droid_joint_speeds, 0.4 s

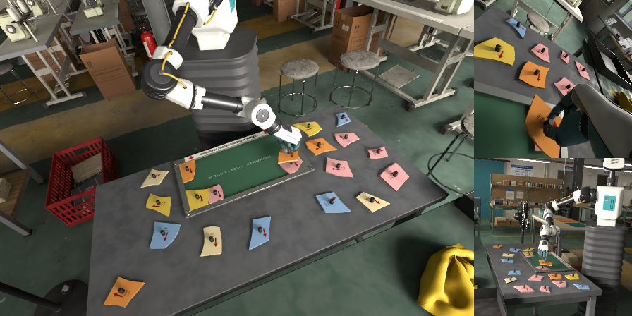R joints -41 64 114 32 -28 27, 315 -413 71, 0 -1 -100, 98 19 0, 2, tips 15 35 125, 16 59 126, 7 45 66, -10 41 58, -21 40 53. Torso joints 445. Base. Camera 324 -1076 737, -22 66 -72, 98 18 -13

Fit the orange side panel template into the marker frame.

[0.16, 0.00, 0.09, 1.30, -0.22, -1.89, 1.00, 0.000, 0.000, 0.000, 0.000, 0.000, 0.000, 0.000, 0.000, 0.000, 0.000, 0.000, 0.000, 0.000, 0.000, 0.000, 0.000, 0.000, 0.000, 0.000]
